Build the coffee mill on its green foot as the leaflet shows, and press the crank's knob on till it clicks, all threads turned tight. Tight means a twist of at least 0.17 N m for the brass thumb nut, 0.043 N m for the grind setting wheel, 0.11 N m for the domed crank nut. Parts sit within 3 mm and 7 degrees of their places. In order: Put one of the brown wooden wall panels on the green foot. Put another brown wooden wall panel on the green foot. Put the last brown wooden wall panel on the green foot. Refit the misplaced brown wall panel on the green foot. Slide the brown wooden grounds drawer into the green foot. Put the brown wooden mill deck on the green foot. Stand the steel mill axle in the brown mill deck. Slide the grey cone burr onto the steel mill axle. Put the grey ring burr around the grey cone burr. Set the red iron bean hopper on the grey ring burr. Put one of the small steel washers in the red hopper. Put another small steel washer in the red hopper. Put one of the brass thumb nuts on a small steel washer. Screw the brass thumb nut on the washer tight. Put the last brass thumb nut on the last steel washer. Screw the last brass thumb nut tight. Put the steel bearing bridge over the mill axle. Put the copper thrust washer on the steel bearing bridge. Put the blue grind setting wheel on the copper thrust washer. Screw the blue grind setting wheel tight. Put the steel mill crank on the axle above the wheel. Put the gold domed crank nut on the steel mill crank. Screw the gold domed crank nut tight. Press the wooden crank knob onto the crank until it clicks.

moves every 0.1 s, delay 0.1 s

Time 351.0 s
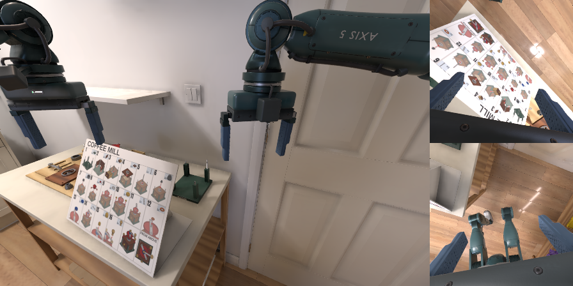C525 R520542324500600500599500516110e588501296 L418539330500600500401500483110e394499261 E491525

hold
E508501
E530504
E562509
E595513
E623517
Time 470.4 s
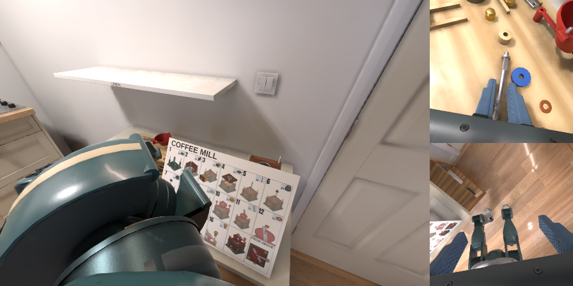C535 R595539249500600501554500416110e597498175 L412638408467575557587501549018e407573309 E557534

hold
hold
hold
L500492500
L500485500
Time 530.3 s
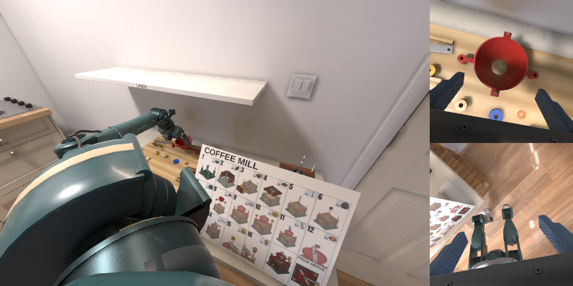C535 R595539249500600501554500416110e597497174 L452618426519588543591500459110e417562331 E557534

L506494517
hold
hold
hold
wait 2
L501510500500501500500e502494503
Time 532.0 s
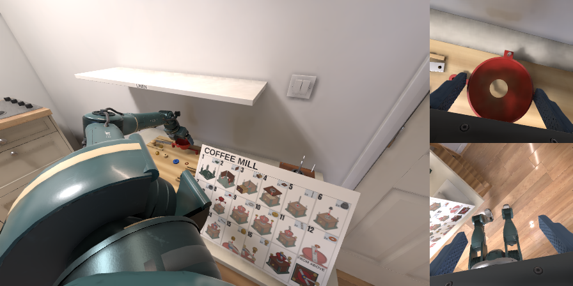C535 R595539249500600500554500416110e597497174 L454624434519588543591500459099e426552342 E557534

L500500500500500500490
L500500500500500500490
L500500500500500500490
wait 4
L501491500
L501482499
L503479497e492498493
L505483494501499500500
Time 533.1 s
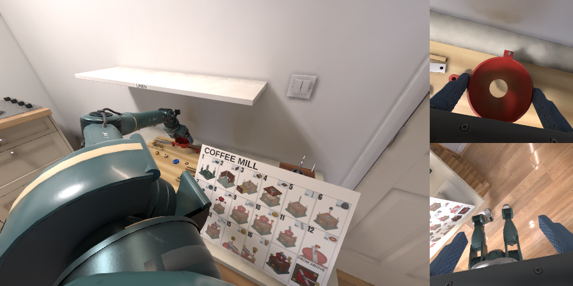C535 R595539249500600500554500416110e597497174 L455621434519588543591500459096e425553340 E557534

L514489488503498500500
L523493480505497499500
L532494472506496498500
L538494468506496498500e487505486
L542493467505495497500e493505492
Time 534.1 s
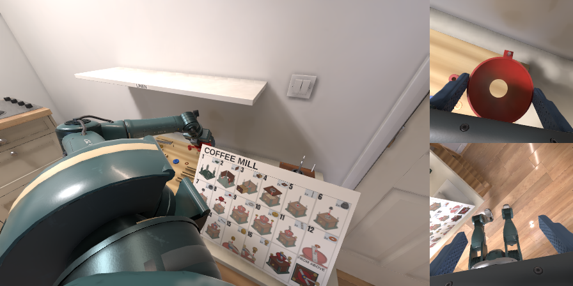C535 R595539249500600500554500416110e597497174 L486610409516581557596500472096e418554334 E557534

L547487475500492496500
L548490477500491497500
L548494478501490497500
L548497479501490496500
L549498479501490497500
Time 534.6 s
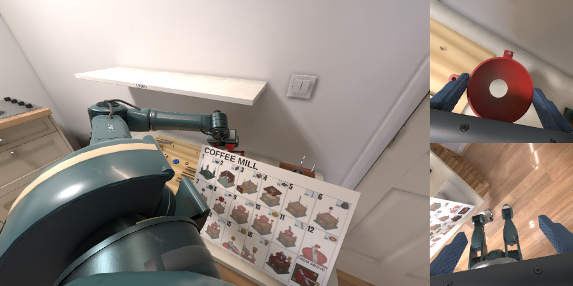C535 R595539249500600500554500416110e597497174 L512603396513579560599493488096e433546347 E557534

L550497479501489497500
L550496479502489497500
L549494479501490497500
L548490478500492497500
L547486478499493497500
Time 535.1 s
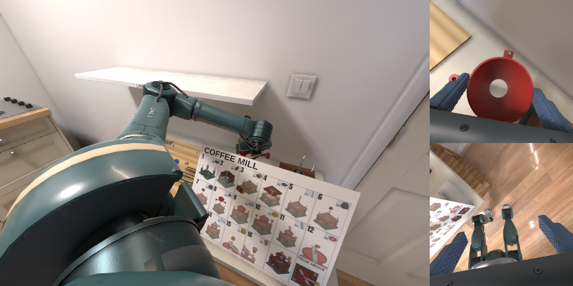C535 R595539249500600500554500416110e596497174 L539602385505577564599488507096e465537357 E557534

L545480478498493498500
L542474478497494499500e548486492
L539469479496495500500e543482489
L537465481495495500500e539482487
L533462482494494502500e537480484
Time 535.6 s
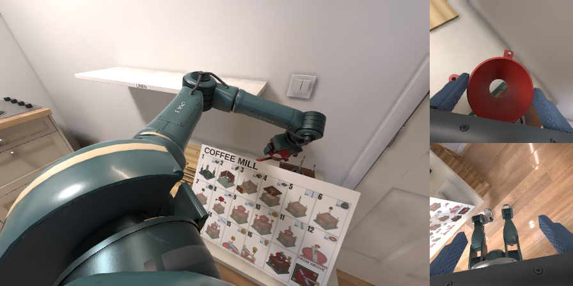C535 R595539249500600500554500416110e596497174 L562590374499580561597486520096e491531354 E557534

L529460484493494503500e535481482
L525463486493494504500e533485481
L520471488494494504500e530490482
L515483492495495503500e523496486
L510494495496497502500e516499490
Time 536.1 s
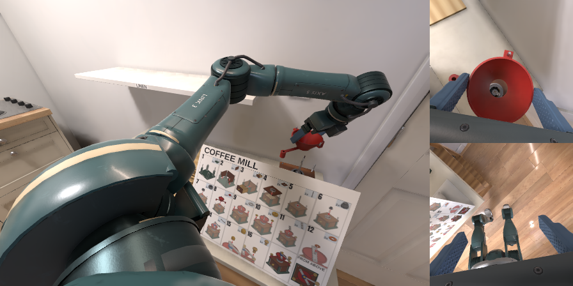C535 R595539249500600500554500416110e596497174 L577571365488586549595495532096e509522345 E557534

L505505498
L502511499500499501500
L500509500
L500503500
hold
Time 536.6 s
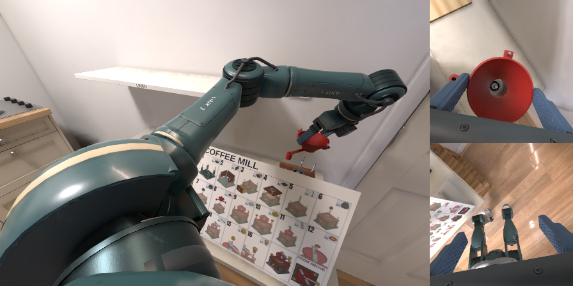C535 R595539249500600500554500416110e596497174 L580573364483588545593499536096e514523342 E557534

hold
L499510500
L499521500500500501500
L499530501
L501533500
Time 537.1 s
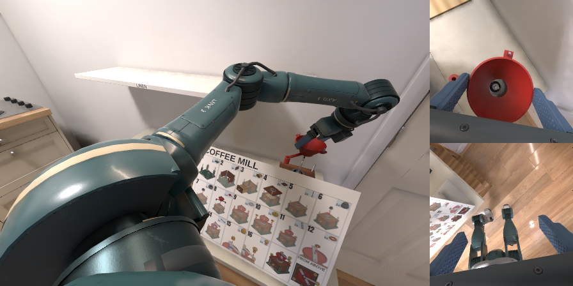C535 R595539249500600500554500416110e596497174 L580579364483588545593500536096e514525343 E557534

L500529500
L500521499
L500513500
L500508499
L500505499
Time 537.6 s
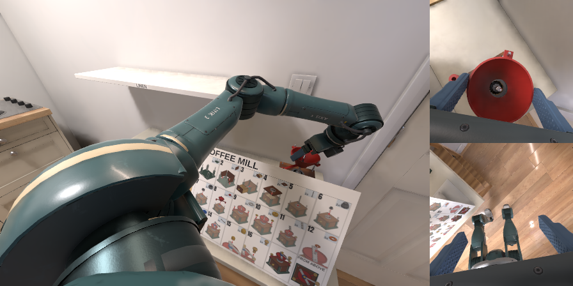C535 R595539249500600500554500416110e596497174 L580591364483587545593500536096e515532344 E557534

L500504500
L500502500
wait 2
L500499500
hold
L500504500
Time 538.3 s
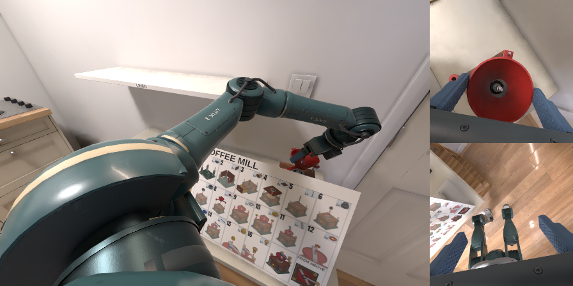C535 R595539249500600500554500416110e596497174 L580593364483588545593500536096e516533344 E557534

L499512500
L499517500
L499517500
L499513500
L500508500
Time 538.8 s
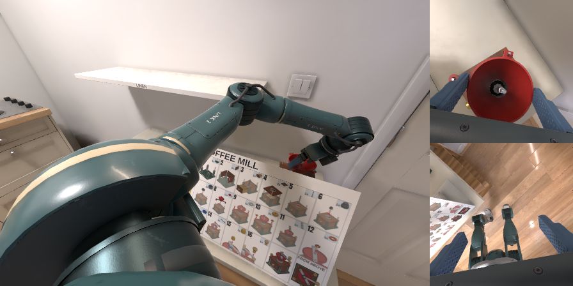C535 R595539249500600500554500416110e596497174 L580600364483587545593500536096e516536344 E557534

L500505500500500500514
hold
hold
hold
hold
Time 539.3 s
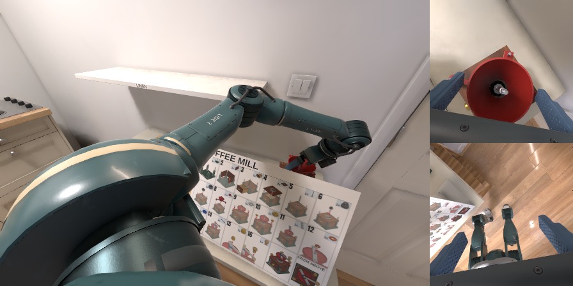C535 R595539249500600501554500416110e596497174 L580602364483587545593500536110e516537344 E557534

hold
L499489500
L498478500
L494472501501500499500
L488473503503499498460
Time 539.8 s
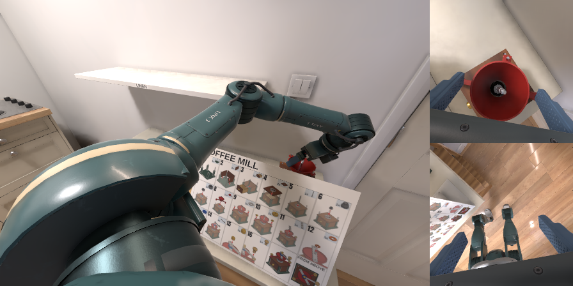C535 R595539249500600501554500416110e596497174 L579596364483587546593499536110e515535344 E557534

L480478507506498497460
L472486509508497496460e473487512
L463498512509495496460
L457508514509494495460
L455519516508492496460
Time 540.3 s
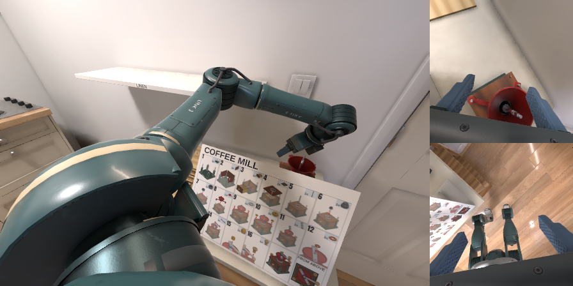C535 R595539249500600501554500416110e596497175 L565589369486582556591488540076e502528350 E557534

L456526518506490496460
L458531519503489497462
L460531520501489497500
L460530522500490496500e468512506
L460528525499490495500e466510504
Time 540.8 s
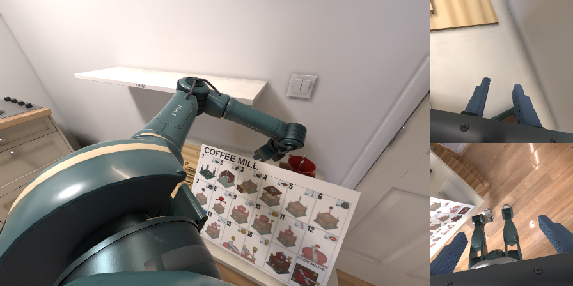C535 R595539249500600501554500416110e596497174 L542604379481578559581478555031e484535356 E557534

L460525527497490495500e464509502
L459522528496490494500
L458518528496490493500
L457516528495490493500
L456514527494490493500
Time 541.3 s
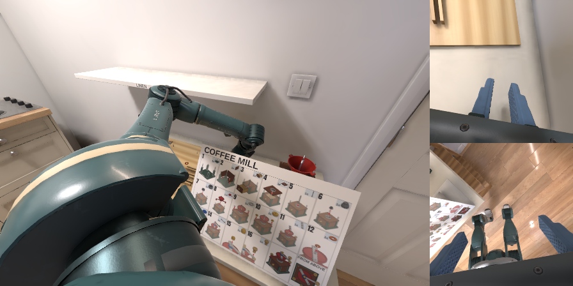C535 R595538249500600501554500416110e596497174 L519616393480584551566473570024e463540357 E557534

L455512525494489493500
L452511521494487493500
L450509518493485493500
L449507514493483493500
L448506510493482494500
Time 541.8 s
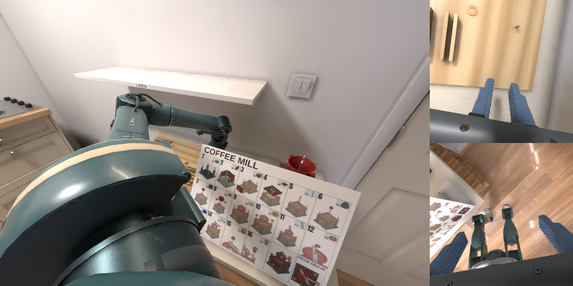C535 R595538249500600501554500416110e596497174 L493622405481592535544476587024e444544352 E557534

L447505507492482494500
L447505505492481494500
L447505505492482494500
L448506507491484493500
L450506511491486491500
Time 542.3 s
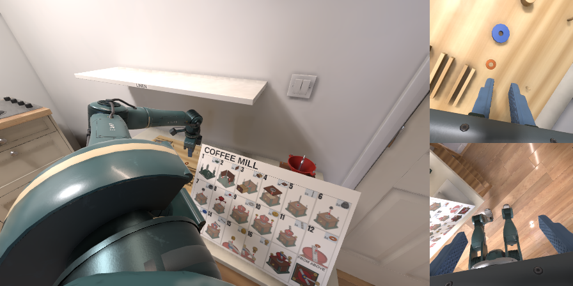C535 R595538249500600501554500416110e596497174 L464625408484598515510486599024e430546345 E557534

L451506513491488490500
L452503515492492491500
L454499515494495493500
L463496513496497496500
L473494509498499498500
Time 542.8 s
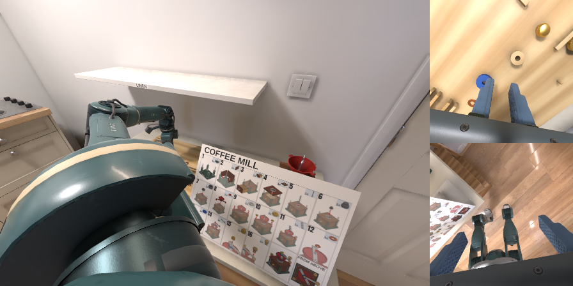C535 R595538249500600501554500416110e596497174 L439626415499600499492501600024e429547344 E557534

L487496504
L495499501
hold
hold
hold
hold
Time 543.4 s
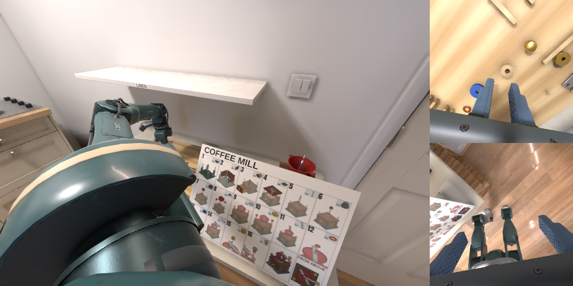C535 R595538249500600501554500416110e596497174 L434625416500600498492502600024e432547346 E557534

B499501500
B496506500
B492512500
B488519501
B485524501
B482529501
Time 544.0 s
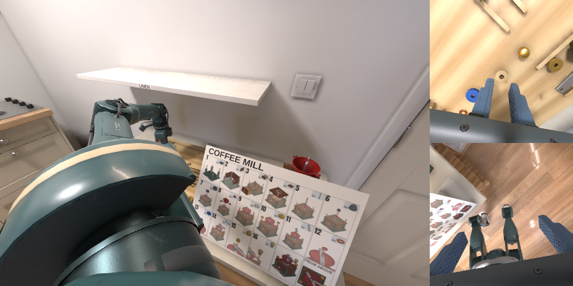C535 R595539249500600501554501416110e596497175 L434625416500600498492502600024e431547346 E557534

B480532500
B478534501
B478535501
B478535501
B479533500
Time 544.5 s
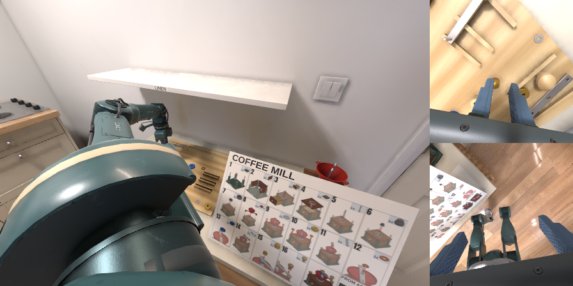C535 R595538249500600501554500416110e597497175 L434625416500600498492502600024e432547346 E557534

B481530501
B484525501
B487520500
B491514500
B495508500
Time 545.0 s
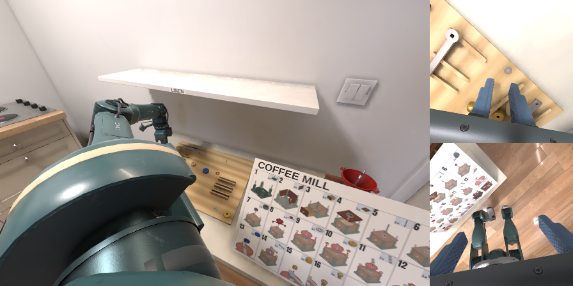C535 R595538249500600500554500416110e597497174 L434625416501600498492502600024e432547346 E557534

hold
hold
hold
hold
hold
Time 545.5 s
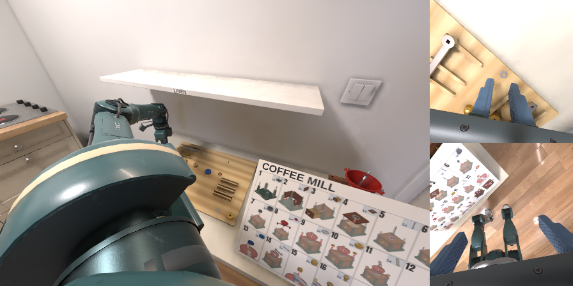C535 R595538249500600501554500416110e596497175 L434625416500600498492502600024e432547346 E557534

L500510501
L500519502501500500500
L500525503
L500525503501499500500
L500522502
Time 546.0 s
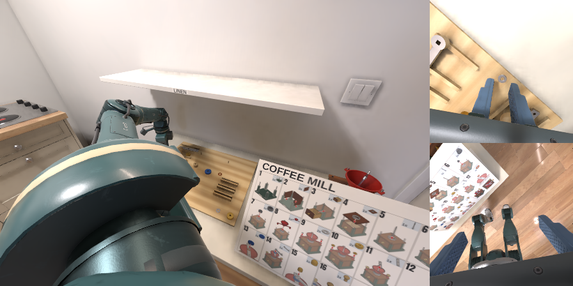C535 R595538249500600501554500416110e596497174 L434631417501600499492501600024e436547348 E557534

L500517500
L500509500
hold
L500504500500500500476
hold
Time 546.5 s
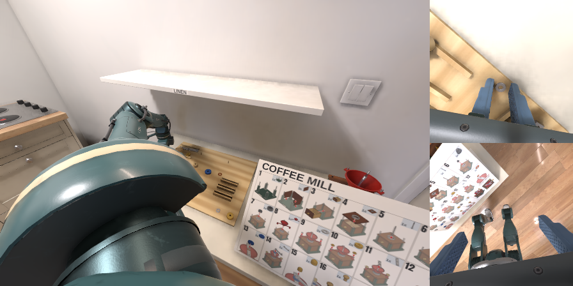C534 R595539249500600501554501416110e596497175 L434638418500600500491500600024e441550351 E557534

hold
hold
hold
hold
L501492499500501500500
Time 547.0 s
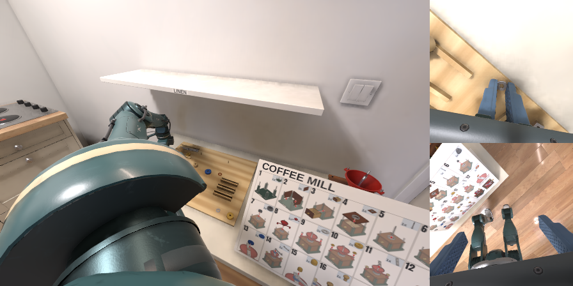C534 R595539249500600501554501416110e596497175 L434638418500600500491500600014e441550351 E557534

L500481495500504500500
L499476480500512499500
Re500500499 L499478467500521499500e449493467
L500482467500522500500
L499487473500518501500
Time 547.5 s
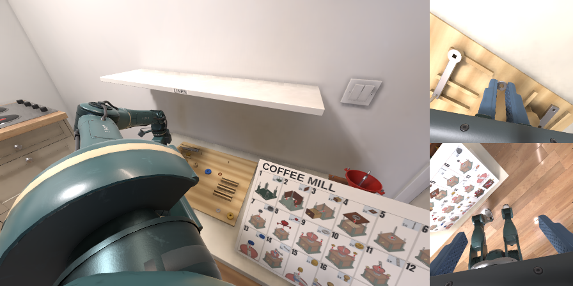C535 R595538249500600501554500416110e597497175 L434629408501600500512500599014e425546341 E557534

L501493484499511500500
L500498493499505500500
hold
hold
hold
B501498500
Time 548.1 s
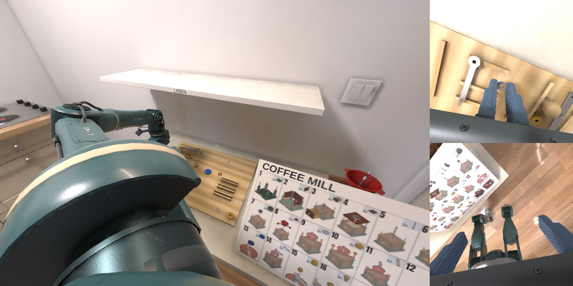C535 R595538249500600500554500416110e596497174 L434626402500600499526501597014e417545334 E557534

B504494500
B507489500
B509485500
B512480500
B514476500
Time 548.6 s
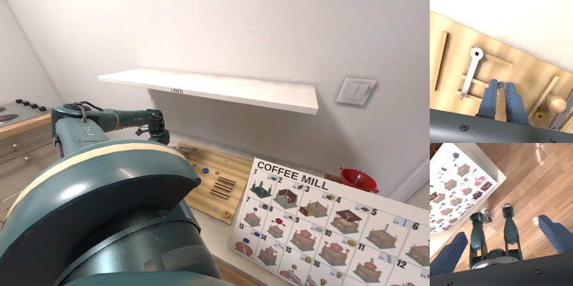C535 R595538249500600500554500416110e596497174 L434626402500600499526501597014e417545334 E557534

B517472500
B519469500
B520467499
B521465499
B522464500
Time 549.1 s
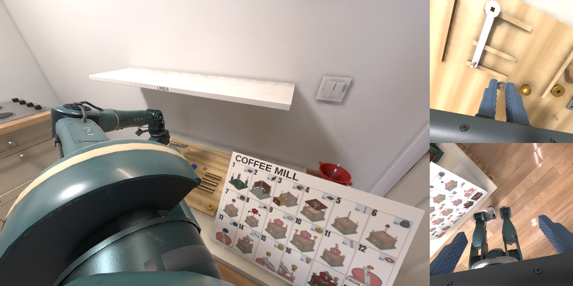C535 R595538249500600500554500416110e596497174 L434626402500600499526501597014e417545334 E557534

B523463500
B523462500
B523462500
B522464500
B521466500
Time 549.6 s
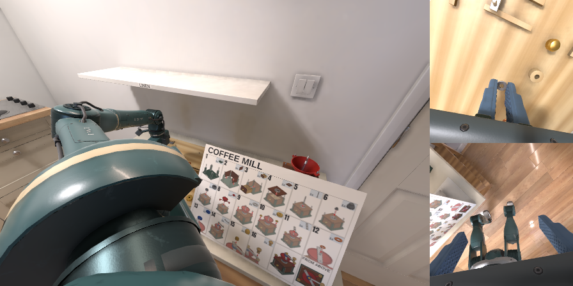C535 R595538249500600501554500416110e596497175 L434626402500600499526501597014e417545334 E557534

B519468500
B518470500
B516474499
B514477499
B511482500
